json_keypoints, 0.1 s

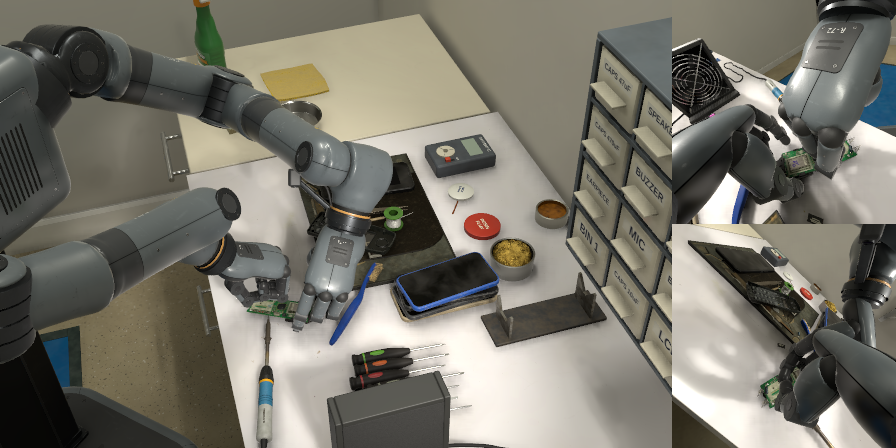R 403 199 19, 0 0 -100, 62 78 1, 0, tips 17 39 107, 24 50 109, 6 45 65, -13 42 58. L 468 214 18, -32 -9 -94, -41 91 5, 32, tips 17 -13 124, 26 -79 125, 6 -44 75, -13 -40 67. Camera 996 -496 947, -41 63 -66, 86 50 -6
{"right": {"points": [402.1, 198.2, 139.4, 396.4, 190.8, 19.4, 408.8, 206.4, 19.5], "thumb": [17.4, 38.9, 106.8], "index": [24.2, 50.0, 108.6], "middle": [5.6, 44.8, 65.4], "ring": [-13.5, 42.2, 58.3]}, "left": {"points": [506.4, 224.4, 131.5, 457.3, 237.1, 19.7, 478.5, 190.0, 17.0], "thumb": [16.8, -13.1, 123.8], "index": [26.5, -79.0, 125.1], "middle": [5.6, -43.5, 75.2], "ring": [-13.1, -40.3, 67.1]}}

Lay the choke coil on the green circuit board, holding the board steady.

{"right": {"points": [402.1, 198.1, 139.5, 396.2, 190.4, 19.4, 408.9, 206.4, 19.5], "thumb": [18.3, 41.3, 106.1], "index": [24.3, 47.7, 106.8], "middle": [5.6, 44.8, 65.5], "ring": [-13.2, 41.5, 59.0]}, "left": {"points": [506.8, 224.2, 121.9, 457.6, 237.0, 10.1, 478.9, 189.8, 7.4], "thumb": [16.8, -13.0, 123.8], "index": [26.3, -78.7, 125.2], "middle": [5.6, -43.6, 74.5], "ring": [-13.1, -40.2, 67.3]}}
